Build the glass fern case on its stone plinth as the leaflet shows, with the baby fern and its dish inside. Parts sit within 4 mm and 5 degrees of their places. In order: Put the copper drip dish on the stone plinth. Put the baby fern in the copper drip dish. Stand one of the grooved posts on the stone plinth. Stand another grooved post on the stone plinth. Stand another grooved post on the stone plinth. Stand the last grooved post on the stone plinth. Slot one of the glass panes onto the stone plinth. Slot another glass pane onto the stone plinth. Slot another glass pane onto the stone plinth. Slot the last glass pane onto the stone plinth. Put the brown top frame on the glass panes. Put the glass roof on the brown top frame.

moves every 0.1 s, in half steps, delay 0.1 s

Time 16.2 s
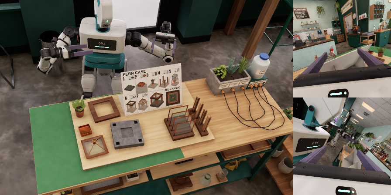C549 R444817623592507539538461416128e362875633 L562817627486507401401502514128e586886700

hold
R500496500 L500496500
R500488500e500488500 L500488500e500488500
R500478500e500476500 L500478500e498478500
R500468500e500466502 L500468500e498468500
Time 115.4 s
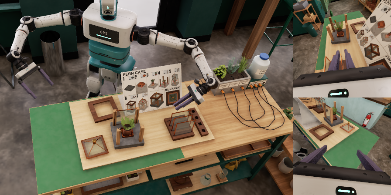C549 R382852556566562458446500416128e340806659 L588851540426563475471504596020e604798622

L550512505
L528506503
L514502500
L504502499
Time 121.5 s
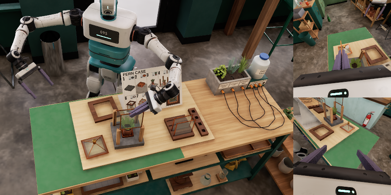C549 R382852556566562458446500416128e340806659 L513822497424563483478500598002e574797581

L500508500
L500510500
hold
hold
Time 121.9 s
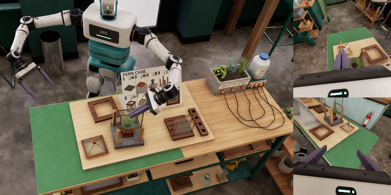C549 R382852556566562458446500416128e340806659 L513824497424563483478500598002e574798581

hold
L502522500
L502546500
L500562500
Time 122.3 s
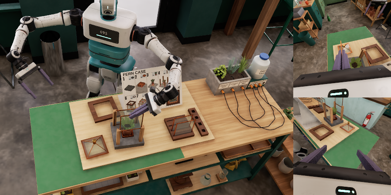C549 R382852556566562458446500416128e340806659 L513829497424563483478500598002e575800582

L500564500
L500566500500502500500
L500566500
L500568500
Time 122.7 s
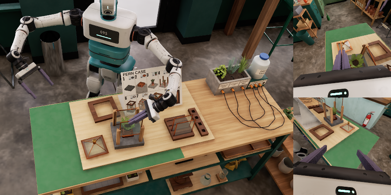C549 R382852556566562458446500416128e340806659 L513843497424563483479500598002e575806582

L500566500
L500554500
L500542502e500508502
L500528500
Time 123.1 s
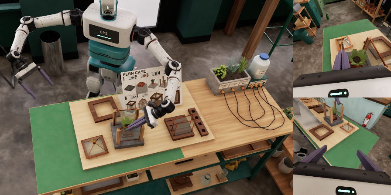C549 R382852556566562458446500416128e340806659 L513855497424563483479500598002e575810582

L502516500
hold
hold
L500502500500500500515
hold
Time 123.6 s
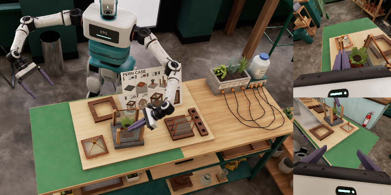C549 R382852556566562458446500416128e340806659 L513857497424563483479500598002e575810582

hold
hold
hold
hold
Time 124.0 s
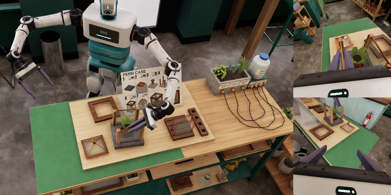C549 R382852556566562458446500416128e340806659 L513858497424563483479500598017e575810582

L514474502
L529448507
L547428512
L558426516500498498503
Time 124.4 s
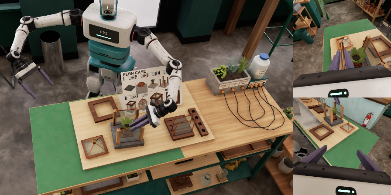C549 R382852556566562458446500416128e340806659 L518848498424563483479500598017e578807584

L575444523501498496500
L588470532501498494500
L593494537501498492500
L595510537500498490500
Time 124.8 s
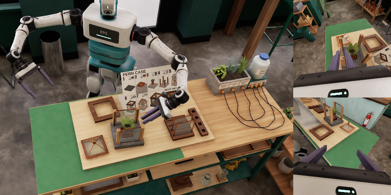C549 R382852556566562458446500416128e340806659 L537840505427566482476501597020e586803592

L595520539500498490500
L597522539502496490500
L597522539502496490500
L597520539502496490500
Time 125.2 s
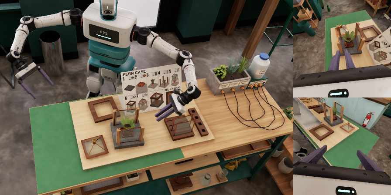C549 R382852556566562458446500416128e340806659 L558845513433571480474502597020e594802601

L597520539502496490500
L597522539502498490500
L595522539502498490500
L595520539502496490500
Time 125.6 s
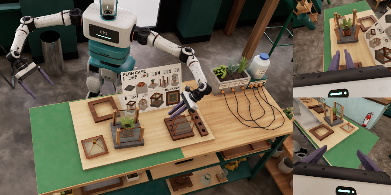C549 R382852556566562458446500416128e340806659 L578849522439576479472504596020e598801608

L593520539502496490500
L587518536501496492500
L566514528503498492500
L548510518
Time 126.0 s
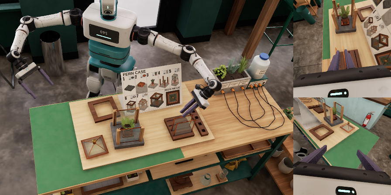C549 R382852556566562458446500416128e340806659 L597853530444580478469504595020e599800611

L527506509501500496500
L511504504
L504502501
hold
